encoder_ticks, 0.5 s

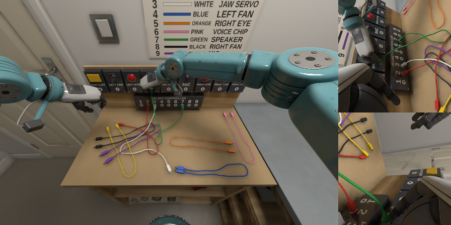R joints 109 7 -104 69 99 -31 -45, 644 84 166, 59 5 -81, -8 100 0, 0, tips 17 36 124, 16 57 125, 6 36 72. L joints 64 67 -37 130 69 -74 -9, 489 267 197, 35 24 -91, -57 82 0, 11, tips 16 -29 124, 15 -66 126, 6 -43 74. Torso joints 238. Base. Head 0 46. Camera 175 0 494, 70 0 -72, 0 -100 0
3285,2132,861,2831,3169,1695,1531,0,17,36,124,16,57,125,6,36,72,2771,2813,1623,3524,2835,1209,1951,11,16,-29,124,15,-66,126,6,-43,74,238,0,0,2048,2048,2570

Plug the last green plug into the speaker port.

3291,2115,843,2805,3158,1703,1559,0,19,62,112,22,30,112,6,35,72,2771,2811,1622,3521,2834,1209,1949,10,16,-28,124,15,-66,126,6,-43,74,238,0,0,2048,2049,2570
